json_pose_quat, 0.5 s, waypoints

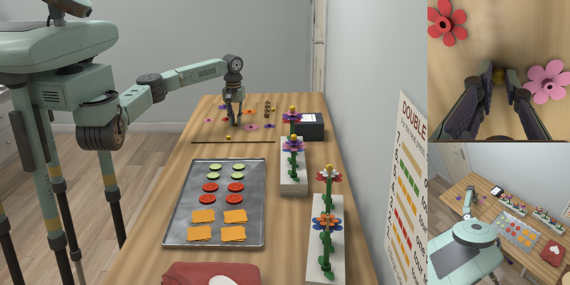R 379 661 830, 0 0 -100, 100 9 0, 17. Base. Camera 1013 -916 1479, -39 83 -40, 92 40 -7
{"arm": {"position": [0.379, 0.661, 0.830], "rotation": [0.000, 0.676, 0.737, 0.002], "gripper": 0.017}, "base": [0.000, 0.000, 0.000]}

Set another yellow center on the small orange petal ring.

{"arm": {"position": [0.381, 0.657, 0.834], "gripper": 0.009}}
